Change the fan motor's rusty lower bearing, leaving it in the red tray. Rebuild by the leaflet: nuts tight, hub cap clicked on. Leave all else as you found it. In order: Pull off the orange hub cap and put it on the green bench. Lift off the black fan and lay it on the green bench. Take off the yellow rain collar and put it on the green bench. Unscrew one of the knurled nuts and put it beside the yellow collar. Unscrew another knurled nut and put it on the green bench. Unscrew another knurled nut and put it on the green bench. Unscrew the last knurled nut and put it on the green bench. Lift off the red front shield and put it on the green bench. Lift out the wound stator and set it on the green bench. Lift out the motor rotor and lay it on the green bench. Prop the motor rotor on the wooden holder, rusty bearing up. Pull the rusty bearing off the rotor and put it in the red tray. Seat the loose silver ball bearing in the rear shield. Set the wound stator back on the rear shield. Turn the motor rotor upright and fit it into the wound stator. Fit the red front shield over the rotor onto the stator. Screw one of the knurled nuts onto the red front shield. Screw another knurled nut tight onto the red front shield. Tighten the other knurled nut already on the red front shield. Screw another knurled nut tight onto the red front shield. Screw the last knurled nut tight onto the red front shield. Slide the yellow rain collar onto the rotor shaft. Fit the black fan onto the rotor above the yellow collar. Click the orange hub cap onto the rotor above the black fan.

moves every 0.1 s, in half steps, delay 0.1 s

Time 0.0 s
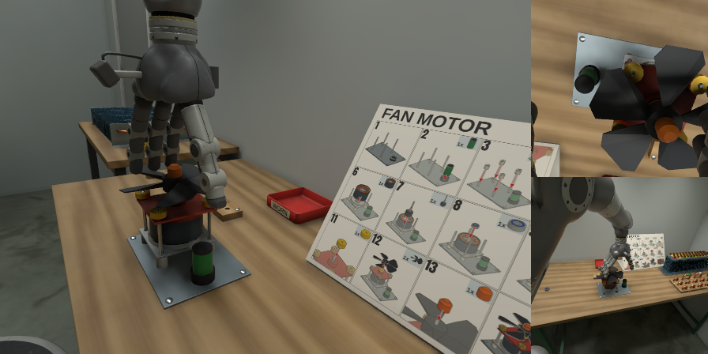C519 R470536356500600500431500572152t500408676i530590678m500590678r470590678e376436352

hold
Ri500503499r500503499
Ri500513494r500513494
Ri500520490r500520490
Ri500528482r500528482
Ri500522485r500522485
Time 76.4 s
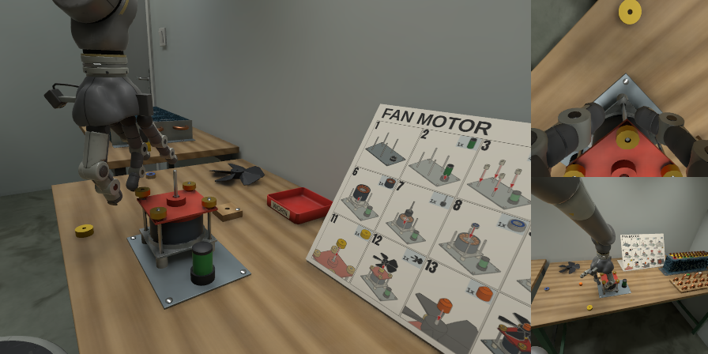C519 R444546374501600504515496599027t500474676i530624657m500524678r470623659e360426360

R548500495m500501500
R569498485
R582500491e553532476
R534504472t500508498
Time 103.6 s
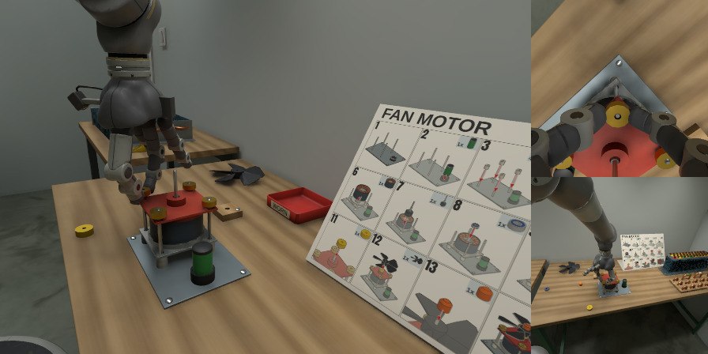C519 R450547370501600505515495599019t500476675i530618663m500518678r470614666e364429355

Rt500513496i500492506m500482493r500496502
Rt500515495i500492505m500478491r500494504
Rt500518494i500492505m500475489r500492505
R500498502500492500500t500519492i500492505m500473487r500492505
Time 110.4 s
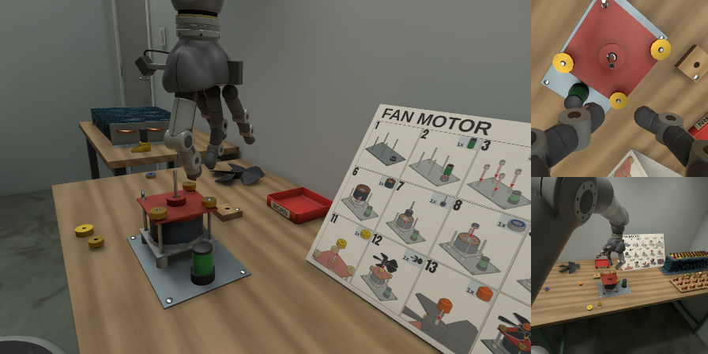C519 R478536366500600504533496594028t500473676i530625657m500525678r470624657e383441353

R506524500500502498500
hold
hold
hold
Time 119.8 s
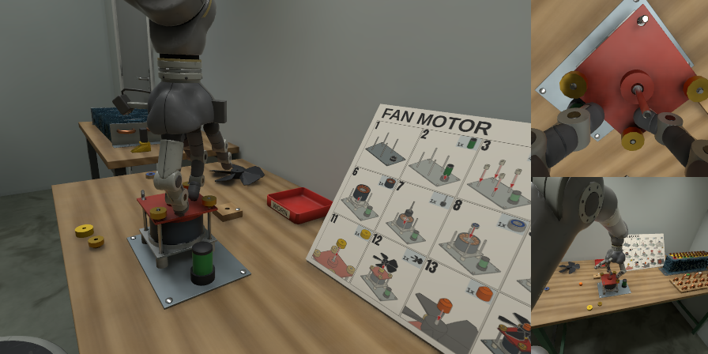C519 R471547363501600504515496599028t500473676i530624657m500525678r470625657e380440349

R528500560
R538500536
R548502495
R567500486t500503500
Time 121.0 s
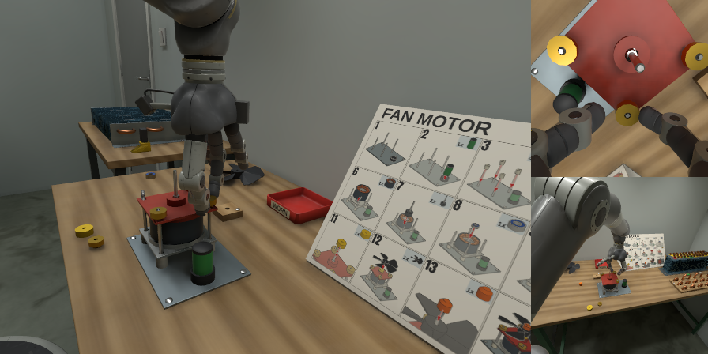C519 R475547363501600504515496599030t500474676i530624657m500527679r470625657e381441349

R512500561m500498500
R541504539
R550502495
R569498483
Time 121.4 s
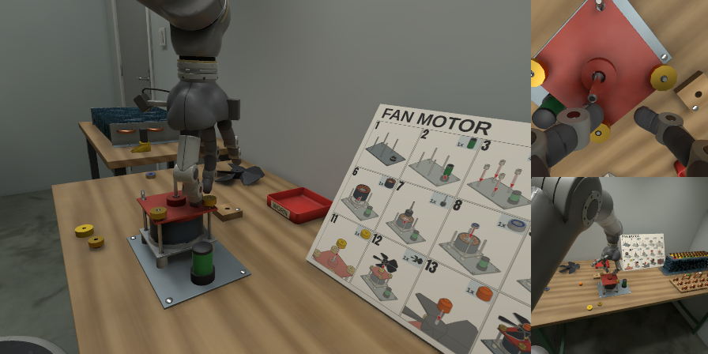C519 R477547369500600503516497599034t500467677i530624657m500524678r470625657e387444351

R574500493t500507498
R530500470t500508498
R486498439t500503499
R461496460
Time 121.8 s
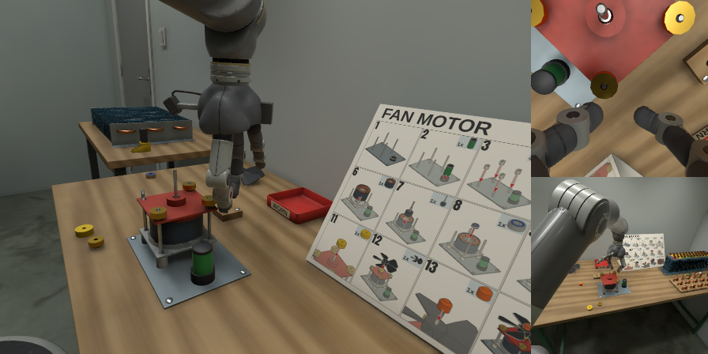C519 R486547364500600504515496599027t500474676i530624657m500524678r470625657e391449349

R452500505t500499500
R439500520
R429500511e452462495
R466498530m500495498e480484503
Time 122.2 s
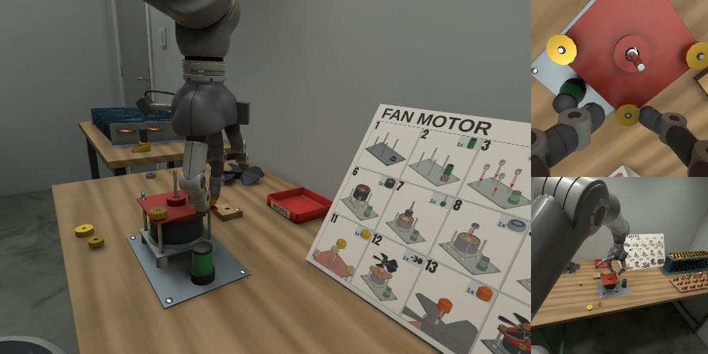C519 R475547363501600504515496599030t500473676i530624657m500527679r470625657e381441349

R514502559m500498499e517508519
R541504539
R548500497m500501500
R569498483t500503500
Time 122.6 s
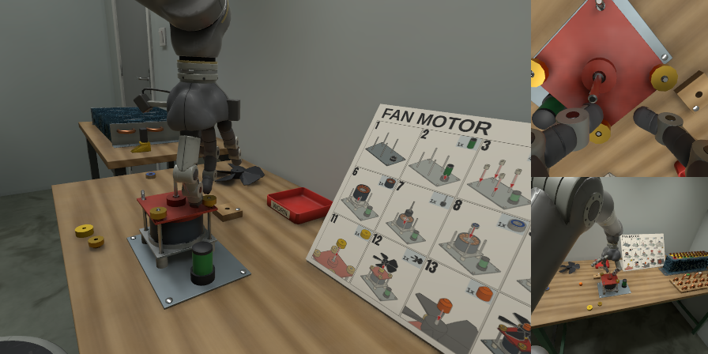C519 R477547369500600503516497599033t500467677i530624657m500524678r470625657e386444351

R574502495t500507499
R530502472t500508499
R486496439t500503499
R461496458
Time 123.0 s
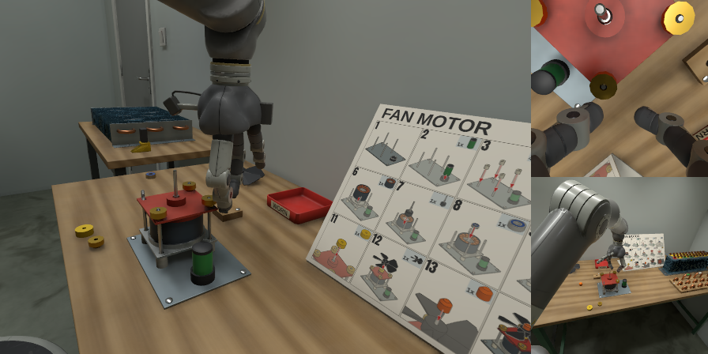C519 R485547362500600504515496599027t500474676i530624657m500525678r470625657e391449349

R452500503t500499500
R439500518
R431500511m500495499
R468498532m500494499
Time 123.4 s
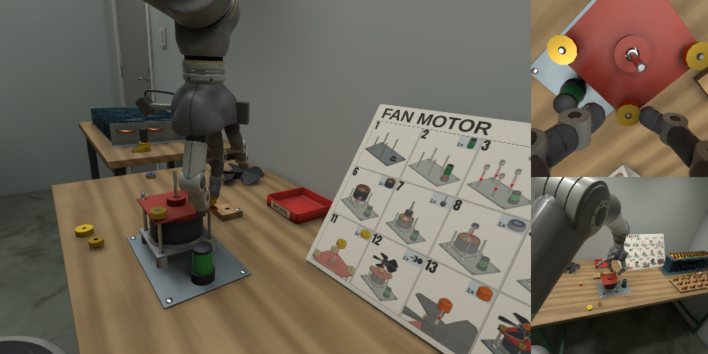C519 R473547363501600504515496599029t500474676i530624657m500526678r470625657e381441349

R512502561m500498500
R539502538
R548500495
R569498483
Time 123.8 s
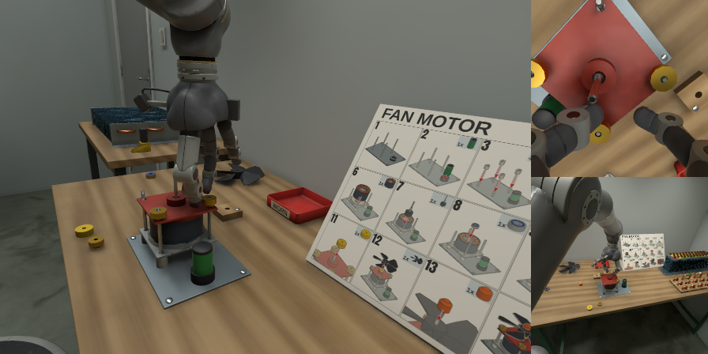C519 R477546369500600503516497599033t500468677i530624657m500524678r470625657e386444352

R574504493t500507498
R532502472t500508498
R488498441t500503499e484496467
R461496458e464476472
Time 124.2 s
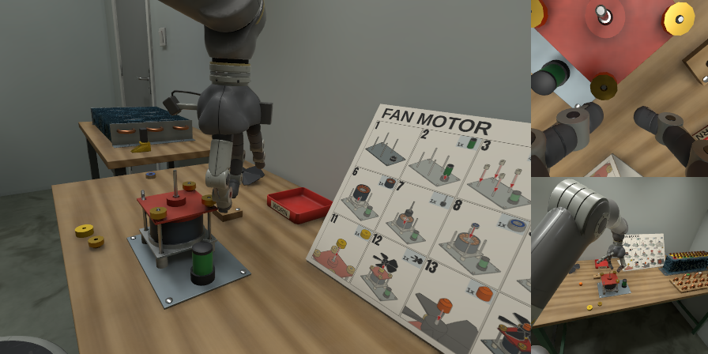C519 R485547362500600504515496599027t500474675i530624657m500524678r470625657e391449349

R450498503t500499500
R439500518
R431500511
R468498530m500495499
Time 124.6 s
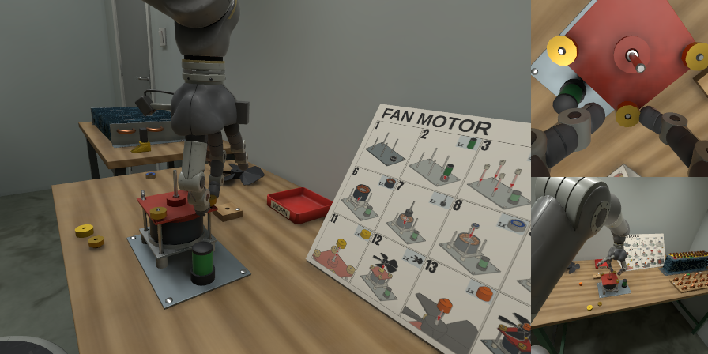C519 R474547363501600504515496599030t500474675i530624657m500527679r470625657e381441349

R512500561
R541502537m500499500
R550502495m500501500
R569498483
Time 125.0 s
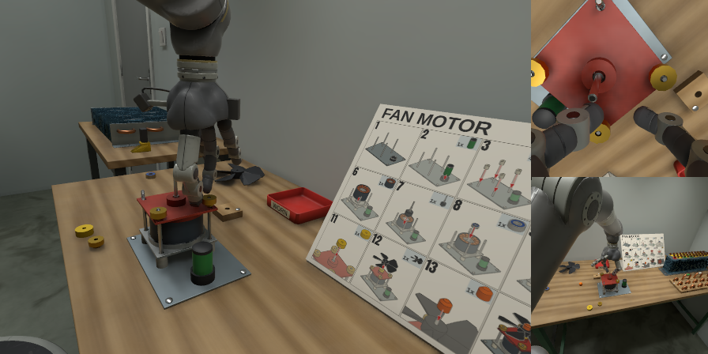C519 R476547370500600503516497599032t500469676i530624657m500524678r470625657e386444351

R574502499t500507499m500501500
R534502492t500507499
R492500472t500503500
R465498478
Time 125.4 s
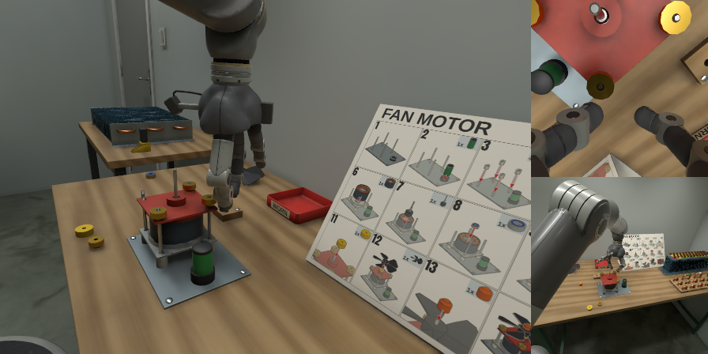C519 R486547367500600504515496599028t500473676i530624657m500525678r470625657e392450351

R456500501t500499500
R468500506
hold
hold
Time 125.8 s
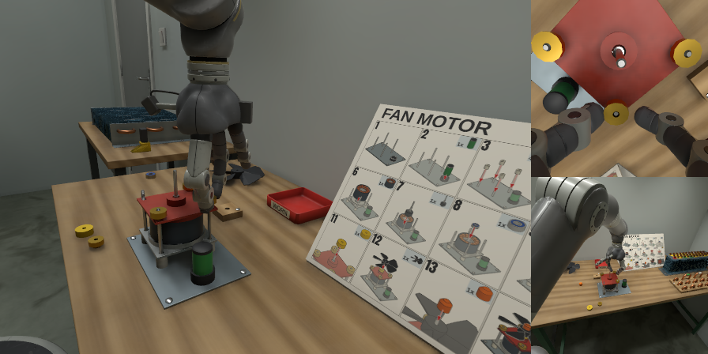C519 R479547366501600504515496599029t500473676i530624657m500525678r470625657e387445350

Rt500504500m500496500
Rt500505500m500495500
R500500500t500505500m500495500
Rt500499500m500495500
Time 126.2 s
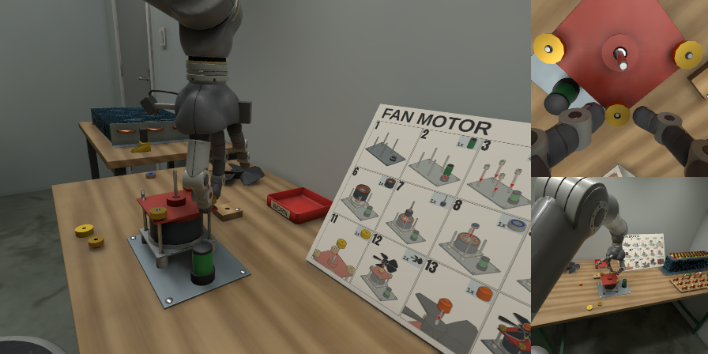C519 R479547366501600504515496599023t500475676i530624657m500521678r470625657e387445350

Rm500498500
Rt500508497i500498502m500490496r500497503
Rt500517494i500493505m500480491r500493506
Rt500522492i500493506m500473487r500493506
Ri500492506r500492506
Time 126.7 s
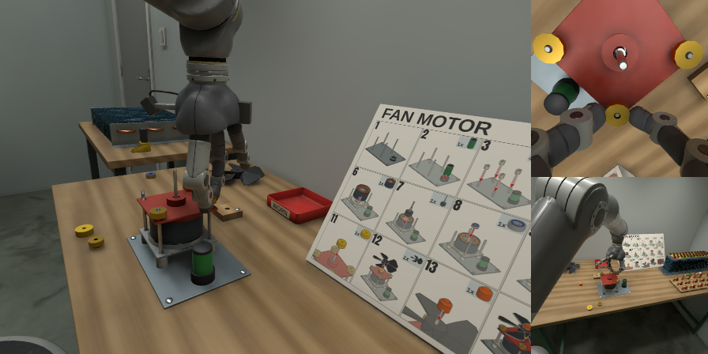C519 R479547366501600504515496599019t500477676i530620661m500518677r470621660e387445350

Ri500492506r500492506
Ri500492506r500492506
Rt500514495i500492505m500481492r500492505
Rt500508497i500492505m500489496r500492505
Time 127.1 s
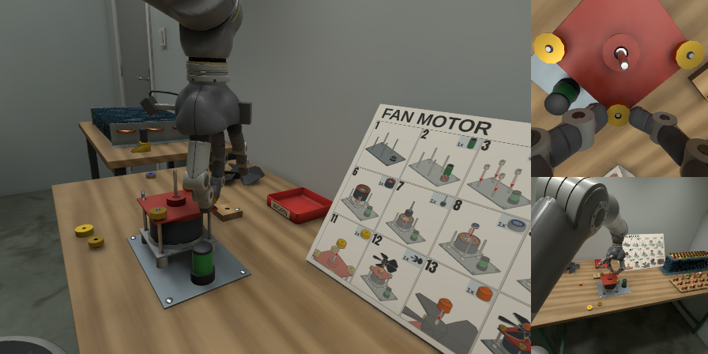C519 R479547366501600504515496599018t500477675i530612667m500518677r470612667e387445350

R498498502500498500500t500510497i500492505m500486495r500492505
R500496502500488500500t500513496i500492505m500483493r500492505
R500496502500478500500t500515495i500492504m500480492r500492504
R500494502502474500500t500517493m500477490
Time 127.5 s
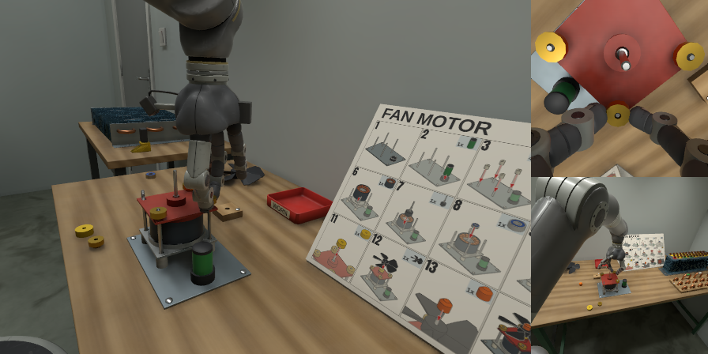C519 R479547366500600504508496600018t500477676i530602673m500518677r470602673e387445350

R500492502502476500500t500518493m500475489r500496502
R500490502500486500500t500519492i500496501m500474488r500496502
R498486502i500497501
R498474500
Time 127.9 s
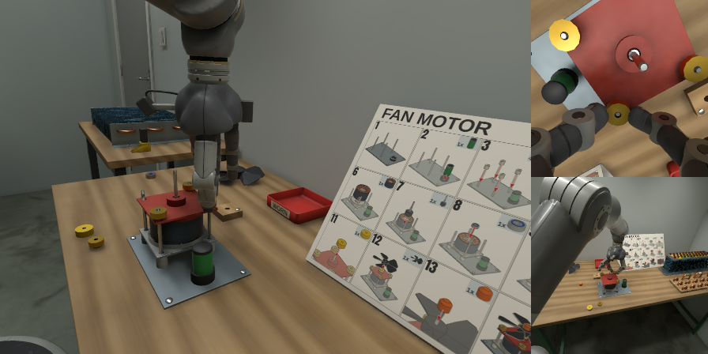C519 R479547366499600504494496600017t500477676i530596676m500518678r470596676e387446349

R504464500500498498500e494496498
R524488498500496500500t500513495m500480491e518518497
R550518497500494502500t500511496m500485493e544542499
R562542498500492500500t500495504i500530481m500508506r500530480
